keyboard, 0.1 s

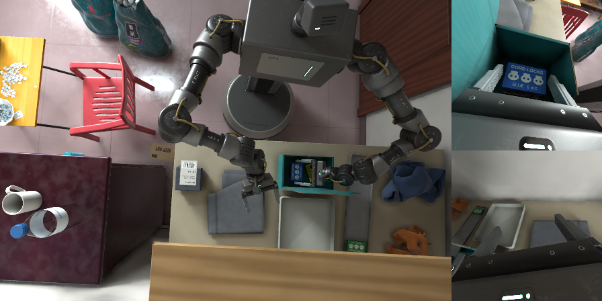R 144 971 -139, 25 50 -83, -96 0 -28, 110. L 345 1176 -17, -82 57 5, 6 0 100, 94. Base. Camera 1235, 0 100 7, 100 0 0

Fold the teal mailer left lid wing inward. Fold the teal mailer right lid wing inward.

R> a2 f13 w5 x40 L> d7 r14 q2 x25
